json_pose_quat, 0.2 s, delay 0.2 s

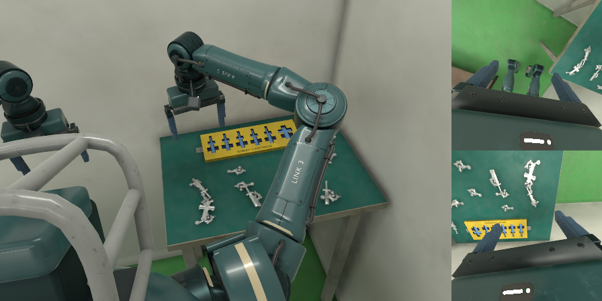R 476 -271 229, 0 0 -100, 0 100 0, 110. L 457 57 262, 0 0 -100, 0 -100 0, 110. Base. Camera -174 -133 773, 69 -22 -69, -36 -93 -7
{"right": {"position": [0.476, -0.271, 0.229], "rotation": [0.000, 0.000, -1.000, 0.000], "gripper": 0.110}, "left": {"position": [0.457, 0.057, 0.262], "rotation": [0.000, 1.000, 0.001, 0.000], "gripper": 0.110}, "base": [0.000, 0.000, 0.000]}

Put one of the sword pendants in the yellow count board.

{"right": {"position": [0.477, -0.271, 0.229]}, "base": [0.007, -0.034, 0.059]}
